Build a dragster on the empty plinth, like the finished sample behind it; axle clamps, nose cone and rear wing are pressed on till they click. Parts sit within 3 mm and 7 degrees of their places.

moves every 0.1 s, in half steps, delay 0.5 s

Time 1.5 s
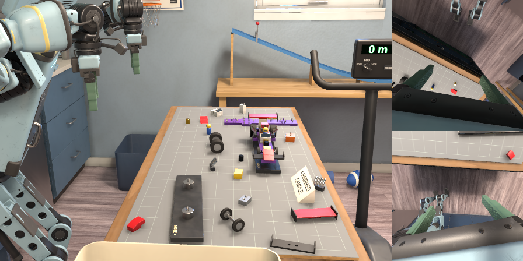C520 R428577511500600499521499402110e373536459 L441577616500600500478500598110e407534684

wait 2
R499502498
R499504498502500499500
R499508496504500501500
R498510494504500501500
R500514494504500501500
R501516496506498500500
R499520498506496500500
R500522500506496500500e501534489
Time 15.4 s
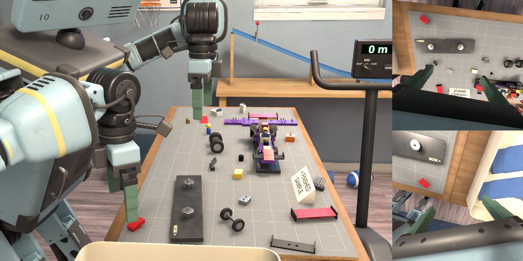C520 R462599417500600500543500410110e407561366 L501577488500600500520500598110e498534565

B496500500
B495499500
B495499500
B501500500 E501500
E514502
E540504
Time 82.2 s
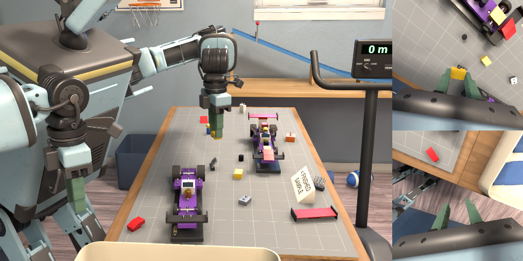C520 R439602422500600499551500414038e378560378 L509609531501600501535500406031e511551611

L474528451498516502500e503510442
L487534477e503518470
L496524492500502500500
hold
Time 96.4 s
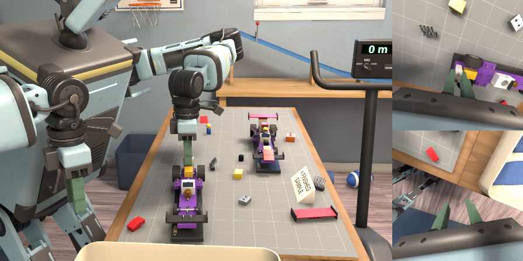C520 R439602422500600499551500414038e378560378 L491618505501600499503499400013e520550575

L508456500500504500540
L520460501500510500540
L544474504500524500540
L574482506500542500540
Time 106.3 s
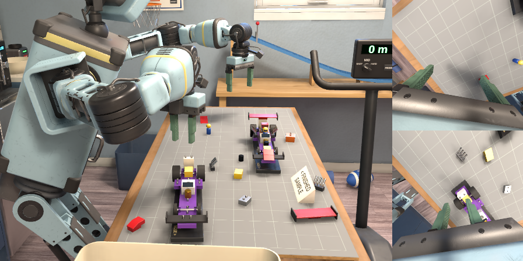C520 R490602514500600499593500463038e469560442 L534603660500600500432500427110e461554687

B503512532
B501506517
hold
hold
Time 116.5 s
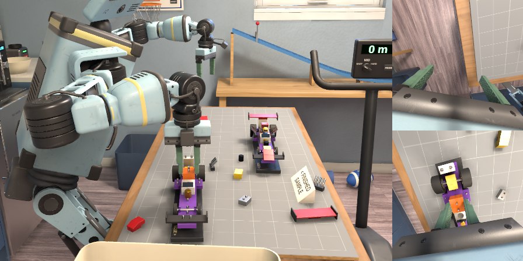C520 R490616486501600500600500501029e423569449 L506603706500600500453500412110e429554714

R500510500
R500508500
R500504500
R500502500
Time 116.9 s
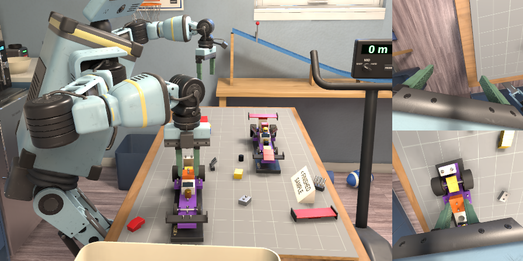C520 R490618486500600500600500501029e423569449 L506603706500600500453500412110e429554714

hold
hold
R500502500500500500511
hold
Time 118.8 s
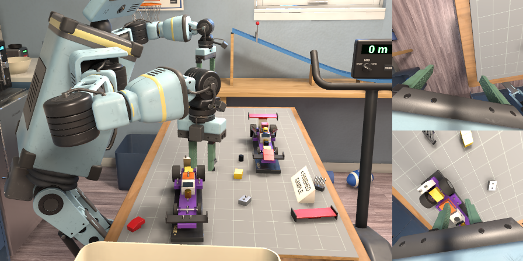C520 R501614487500600500590500457035e436568448 L506603706500600500453500412110e429554714

R559504505499576498500e553502513
R557506505500574500500
R559506505500574500500
R559506505499576498500
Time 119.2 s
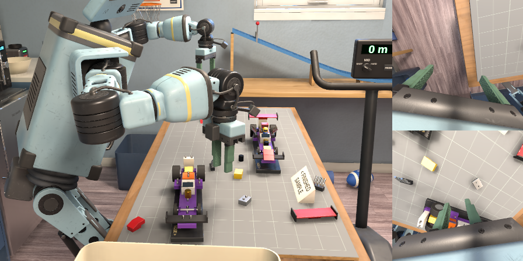C520 R513615488499600500553501415035e449567450 L506603706500600500453500412110e429555714

R557504505498576499500
R559504505500576500500
R560504507500576500500
R560506507499576498500
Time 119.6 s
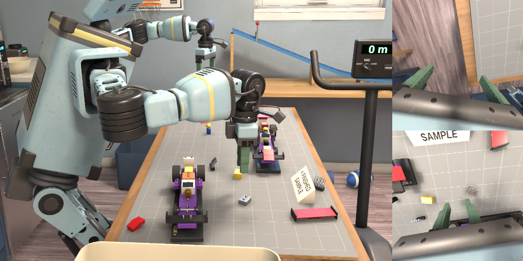C520 R526615490498600501499501400035e461567452 L506603706500600500453500412110e429554714

R559504505498574499500
R559504505498576499500
R557506505499576498500
R557506505499574498500
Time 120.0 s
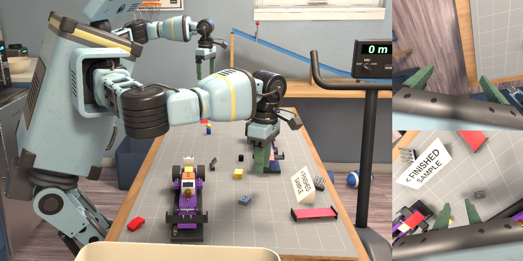C520 R539616491498600501446500416035e472567457 L505603706500600500453500412110e429554714

R559504505499574498500
R559504505499576498500
R559504505498576501500e547500545
R557504505498572501500e546496548
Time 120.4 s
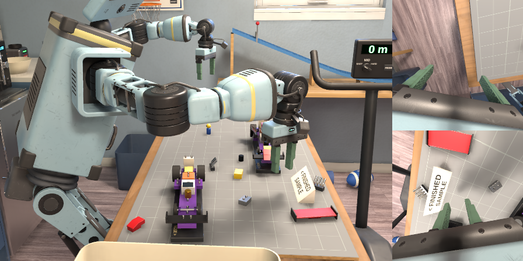C520 R552617492498600501409499458035e482568463 L505603706500600500453500412110e429554714

R555504506498568499500e540496547
R542508503499556498500
R530514502499538498500
R516514500499520498500
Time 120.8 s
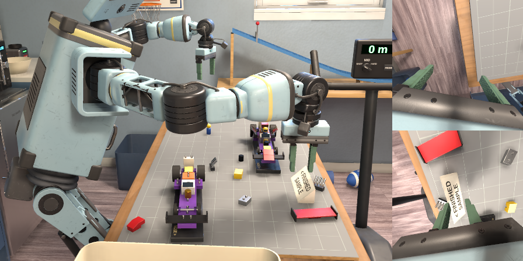C520 R565618493499600501401499513035e492569471 L506603706500600500453500412110e429554714

hold
R500502500500502500500
hold
R500500500
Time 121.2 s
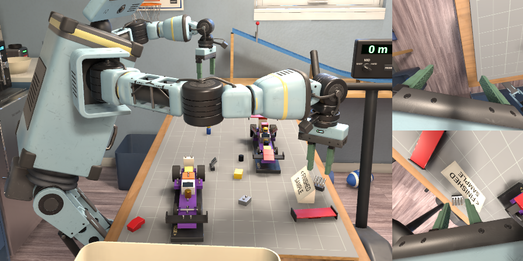C520 R576619494499600501419498559035e501569481 L506603707500600500453500412110e429554714

hold
R502500506
R500500516499502498500
R501504518499504498500
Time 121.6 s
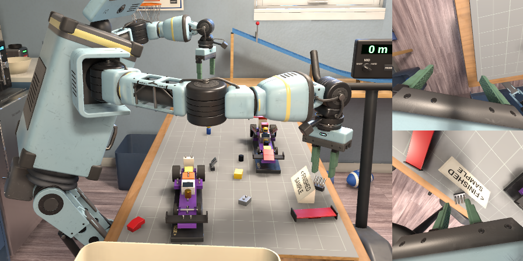C520 R578621494499600501425499567035e503570483 L505603706500600500453500412110e429554714

R500510508
R501516502
R500522500
R500524500
R500520500
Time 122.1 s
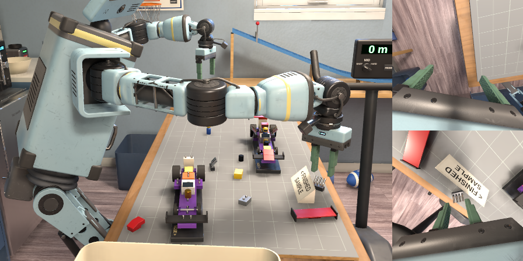C520 R579621496500600501426499567035e503570483 L506603706500600500453500412110e429554714

R500512500
hold
hold
R500500500500500500494
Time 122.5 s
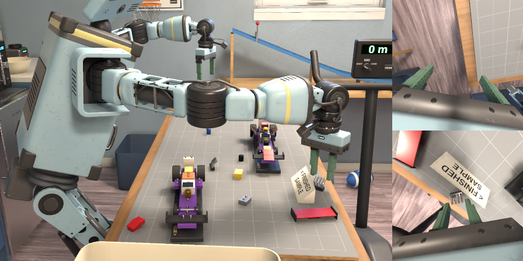C520 R579625497500600501427499568035e503571483 L506603706500600500453500412110e429554714

hold
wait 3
R500500500500500500494
hold
hold
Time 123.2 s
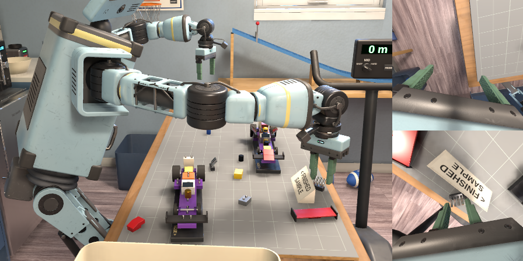C520 R579627497500600501427499568035e503572483 L506603706500600500453500412110e429554714

hold
R500500500500500500494
hold
hold
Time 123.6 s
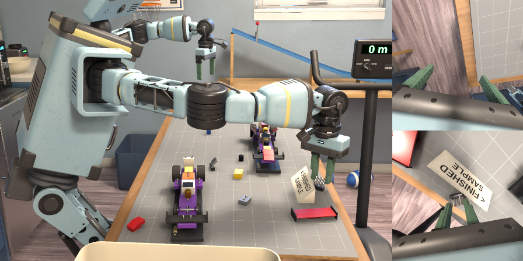C520 R579627497500600501427499568028e503572483 L506603706500600500453500412110e429554714

R500476500
R500452500
R498440501500498500500
R494444502500492500500
R484460500500478500500
R473478499498464501500
R461484502501448502500
R451482503501434502500
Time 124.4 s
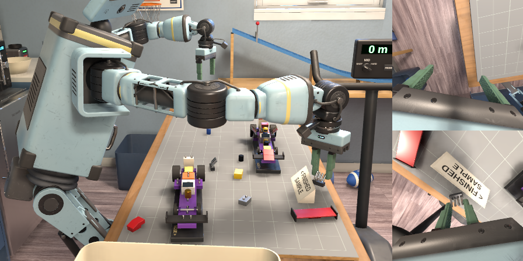C520 R579621497500600501426499568028e503569483 L506603706500600500453500412110e429554714

R445484502500430500500
R445484502500428500500
R445484502501428502500
R447484502501428502500
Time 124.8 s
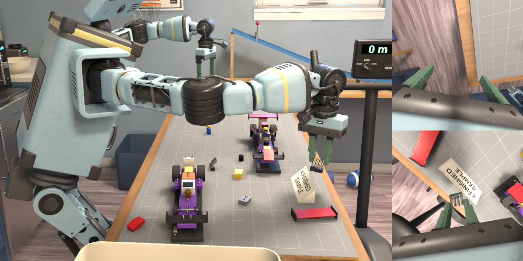C520 R575614497500600500417500556028e501568480 L506603707500600500453500412110e429554714

R447484502501430502500
R445484502501428502500
R445484502501428502500
R447484502501428502500
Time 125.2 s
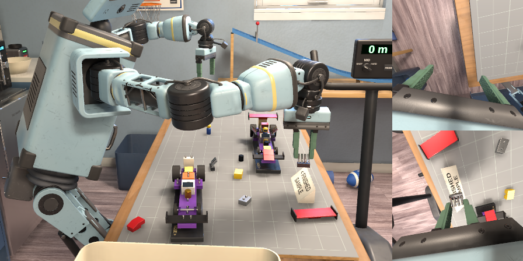C520 R564610497501600500400501508028e493568471 L505603706500600500453500412110e429554714

R447484502502428501500
R447484502500428500500
R447484502500428500500
R445482502501428502500e466502480
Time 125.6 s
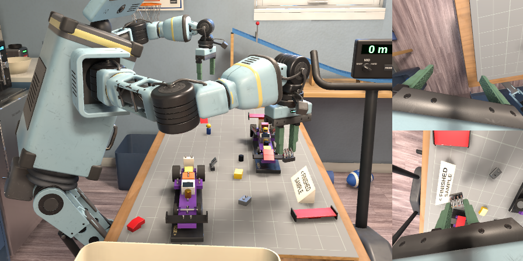C520 R552607498500600500410500456028e485567465 L506603706500600500453500412110e429554714

R445484502501428502500e466504480
R447484502500428500500e466504482
R449482501500430500500e467502484
R451486501501434502500e472506487
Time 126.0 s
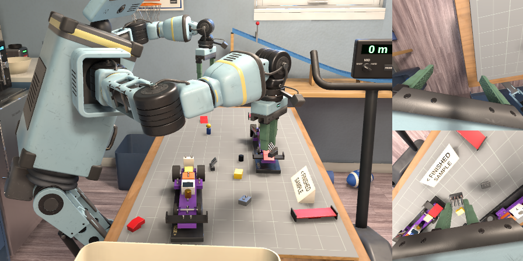C520 R540604498500600501446501416028e476566459 L506603706500600500453500412110e429554714

R461490502501448502500
R473492501500464500500
R485496500500482500500
hold
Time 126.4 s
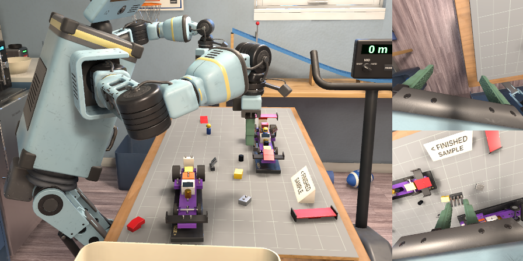C520 R528600499500600501497501400028e469567455 L506603706500600500453500412110e429555714

hold
hold
B500502496
B502507484
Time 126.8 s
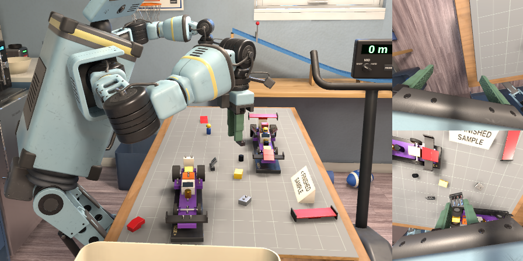C520 R520598499500600501536501407028e463567453 L506603706500600500453500412110e429554714

B505515468
B507522452
B509527441
B511530433
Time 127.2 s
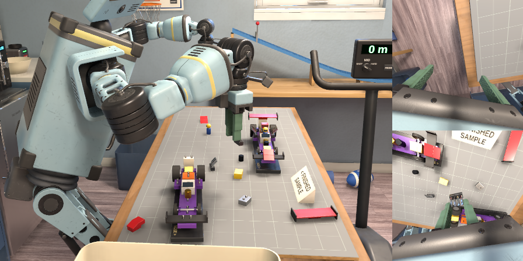C520 R519598499500600501538501408028e463567453 L506603706500600500453500412110e429554714

B511531431
R503500501 B510530435
B509526443
B507520455
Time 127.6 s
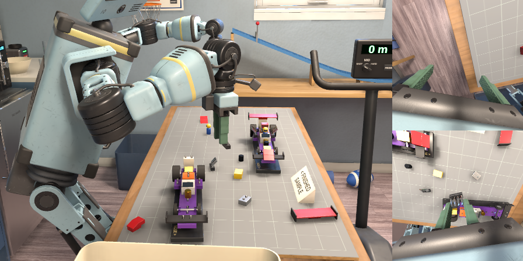C520 R508598493500600501528501404028e451567454 L517603701500600500443500418110e439554716

B504513470
B502506487
hold
hold
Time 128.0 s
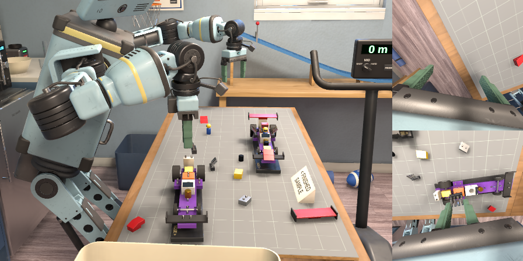C520 R488598487500600501508501400028e423567459 L538603689500600500428500430110e464554719

hold
hold
hold
R497518500
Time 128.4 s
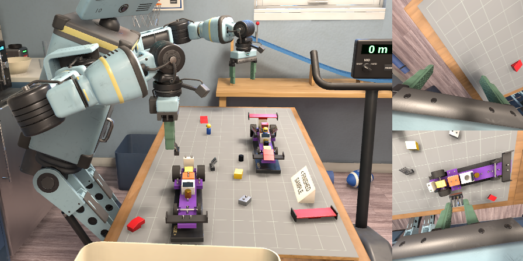C520 R479597485500600501500501400028e410567464 L545603683500600500423500436110e476554718

R496538498
R496558498
R496568498
R497562500
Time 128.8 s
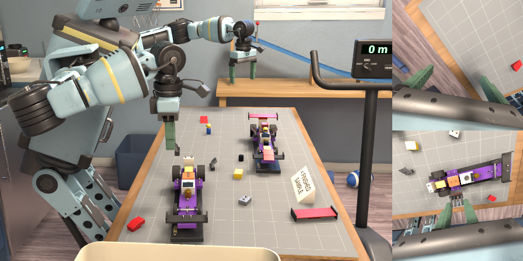C520 R480598485500600501501501400028e410567464 L544603683500600500423500436110e476554718

R497544500
R499522498
R500506500
hold
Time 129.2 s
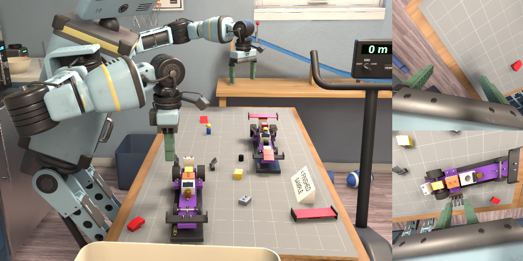C520 R479609485500600501501501400028e407568464 L544603683500600500423500436110e476554718

hold
R502502506500498500500
R504502509
R505504506
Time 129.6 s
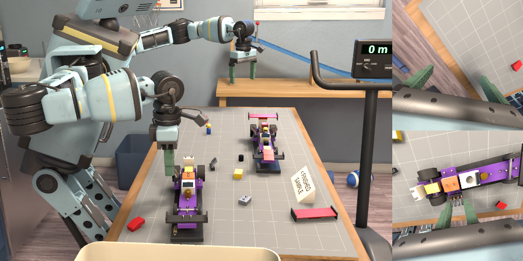C520 R479615485500600501500501400028e405567464 L544603683500600500423500436110e476554718

R502506503
R500508500
R499508498
R499508498
R500510500
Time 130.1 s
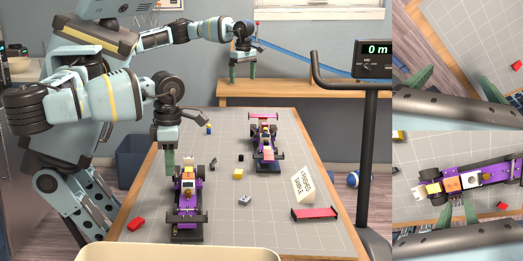C520 R479615486500600501501501400028e406567464 L544603683500600500423500436110e476554718

R500508500
R500504500
R500502500
hold
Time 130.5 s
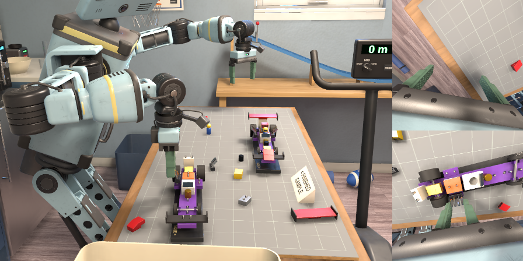C520 R479617486500600501501501400028e406567464 L544603683500600500423500436110e476554718

hold
R500502500500500500510
R500502500500500500509
hold
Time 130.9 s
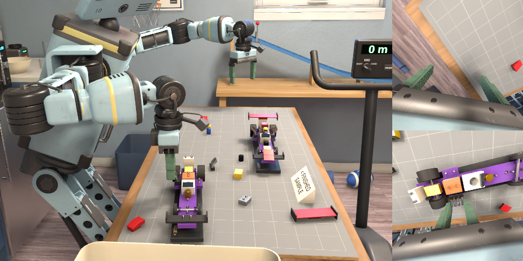C520 R479618486500600501501501400028e406567464 L544603683500600500423500436110e476554718

hold
R501490502
R502472503
R513464508500502500512
R528470517500504500500
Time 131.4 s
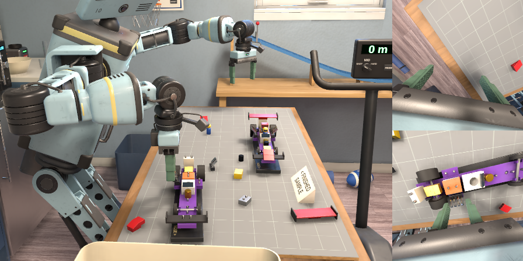C520 R479618486500600501501501400038e406567464 L544603683500600500423500436110e476554718

R550478530500506500500
R574482545500510500500
R584494552501512502500
R587512552500512500500
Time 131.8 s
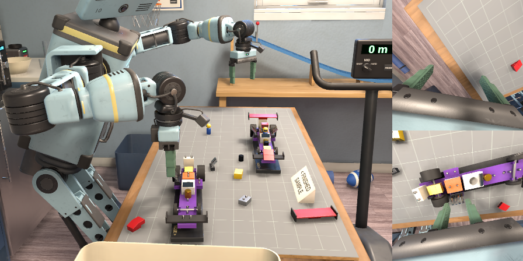C520 R480615486500600501501501400037e406567464 L544603683500600500423500436110e476554718

R587530552500512500500
R589540556500514500500e598500527
R591544554499514498500
R588542554499512498500
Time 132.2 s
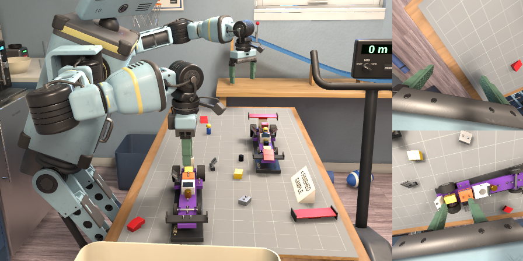C520 R492610494500600501495501400049e419567464 L544603683500600500423500436110e476554718

R570542543500510500500
R546536528
R522526513500502497500
R508510504500502497500
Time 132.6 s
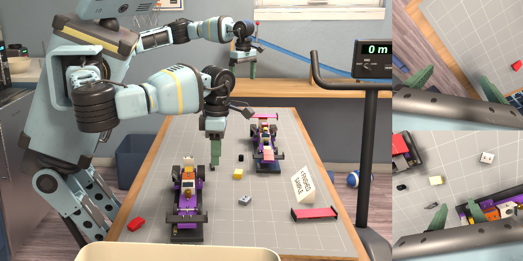C520 R511616505499600501485501401049e441568468 L544603683500600500423500436110e476554718

hold
R500500500
hold
R500504500
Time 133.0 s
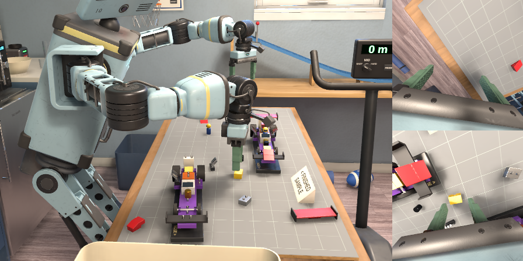C520 R524624513499600501480500402049e457569476 L545603683500600500423500436110e476554718

R500508503
R501514504
R502520503
R500520500
R499514498
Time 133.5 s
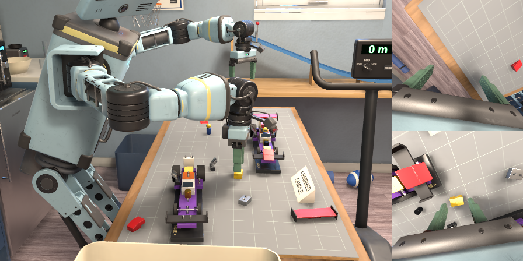C520 R525625513500600501479501402049e458570476 L545603683500600500423500436110e476554718

R500510500
hold
R500502500
R500500500500502500460
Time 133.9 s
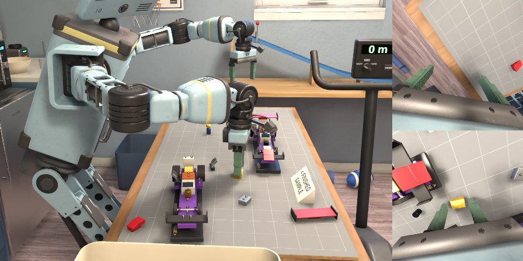C520 R525628514500600501479501402049e458571476 L544603683500600500423500436110e476554718

R500500500500502500460
R500500500500500500460
R500500500500500500467
hold
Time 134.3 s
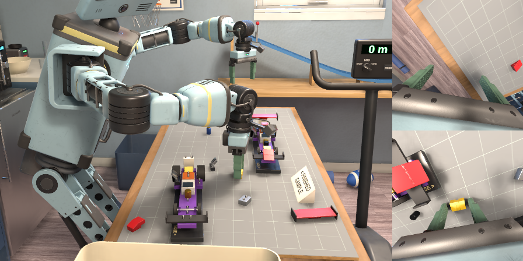C520 R525630514500600501479501402049e458572477 L544603683500600500423500436110e476554718

hold
R498480497
R496462491500498500500
R484458472500496500500
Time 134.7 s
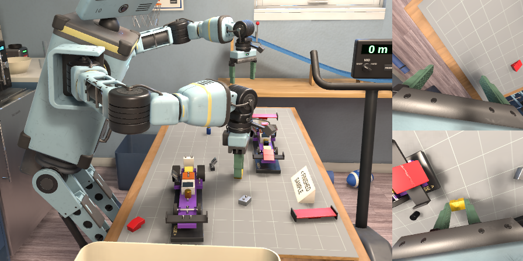C520 R525630514500600501478501402032e458572477 L544603683500600500423500436110e476554718

R473462450500494500500
R460462423500492500500
R449462406500492500500
R444468395500490500500
R441478392500488503500
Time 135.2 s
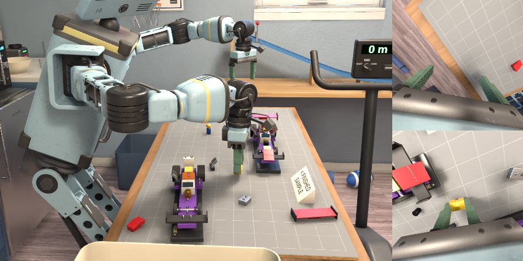C520 R524625512500600501479501402032e457571476 L545603683500600500423500436110e476554718

R440482390500488503500
R440484390500490500500
R439486388499490498500
R441492392498490501500
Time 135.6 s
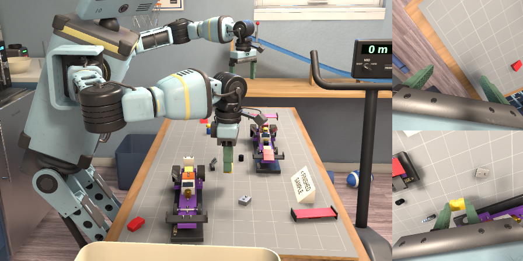C520 R515617495501600501485501401032e445568470 L545603683500600500423500436110e476554718

R448500404498490501500
R458508424500492500500e462504496
R473518450500494500500e475506496
R486524475e489504498
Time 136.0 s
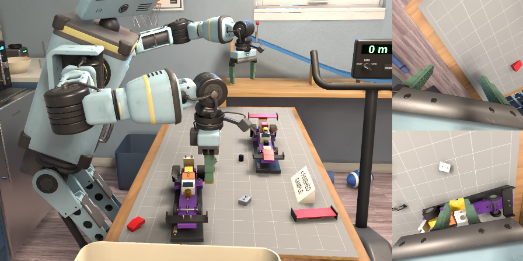C520 R500613469501600502494502400032e424567464 L544603683500600500423500436110e476554718

R496518491e494502499
hold
hold
hold
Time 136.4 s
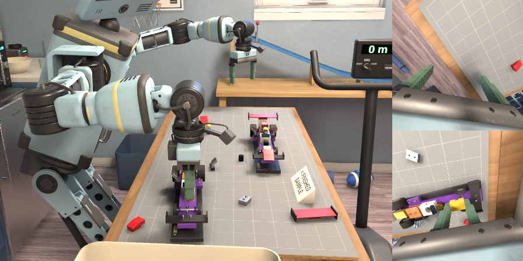C520 R491614453501600502500502400032e417567464 L544603683500600500423500436110e476555718

R501502502
R502506503
R502510503
R501510502
